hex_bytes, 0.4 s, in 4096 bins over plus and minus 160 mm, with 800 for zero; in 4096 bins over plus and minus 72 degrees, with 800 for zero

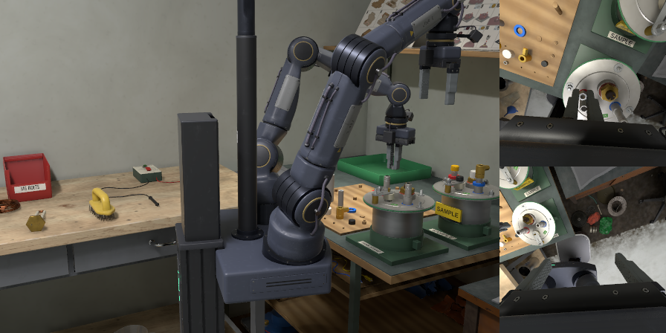R 455 160 1314, 0 100 0, 20 0 -98, 110. L 446 410 1628, 0 100 0, 69 1 -72, 12. Base. Camera 655, 0 25 97, 100 1 0

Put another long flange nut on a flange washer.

8008048008008008000005C6C347078017F43F0FF4800800800
